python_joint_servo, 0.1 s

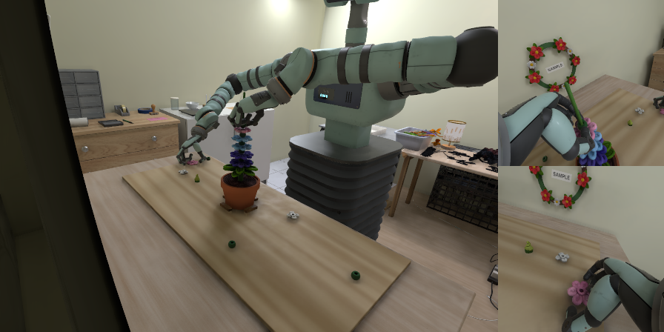R joints 30 73 -50 105 -138 29 -119, 490 -286 830, 6 50 -87, 99 -12 -1, 33, tips 13 8 92, 13 70 92, 5 37 62. L joints 90 59 -78 114 77 -53 104, 507 29 1044, -7 -49 -87, -99 14 0, 5, tips 15 -25 90, 15 -50 92, 5 -37 55. Torso joints 259. Camera 901 557 1207, -58 -72 -37, -79 61 5
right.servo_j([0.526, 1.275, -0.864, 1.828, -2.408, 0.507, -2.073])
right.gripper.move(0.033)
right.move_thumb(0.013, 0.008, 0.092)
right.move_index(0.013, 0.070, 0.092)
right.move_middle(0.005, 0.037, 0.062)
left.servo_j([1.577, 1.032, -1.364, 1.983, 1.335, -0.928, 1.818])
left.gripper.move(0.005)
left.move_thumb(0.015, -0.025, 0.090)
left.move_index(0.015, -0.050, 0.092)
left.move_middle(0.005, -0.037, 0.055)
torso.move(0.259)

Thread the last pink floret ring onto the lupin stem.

right.servo_j([0.526, 1.276, -0.865, 1.827, -2.406, 0.506, -2.075])
right.gripper.move(0.026)
right.move_thumb(0.014, 0.014, 0.091)
right.move_index(0.014, 0.065, 0.091)
left.gripper.move(0.002)
left.move_thumb(0.015, -0.026, 0.091)
left.move_index(0.015, -0.048, 0.091)
